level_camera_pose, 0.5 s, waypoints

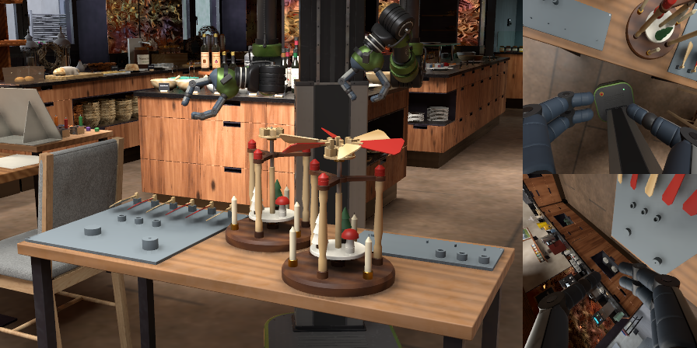R -191 215 1888, -79 56 -26, 61 78 -16, 24, tips 0 -21 145, 12 20 146, -12 20 146. L 281 208 1936, -9 99 -14, -96 -4 29, 40, tips 0 29 129, 12 -28 131, -12 -28 130. Base. Camera 539, 0 21 98, 100 1 0
R452554722421556474561578484024t500500500i500500500m500500500 L570552734491599486404496529040t500500500i500500500m500500500 B500500500

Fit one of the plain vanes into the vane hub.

R452553723421556474561578484025 L570552735491599486404496529040 B416529498
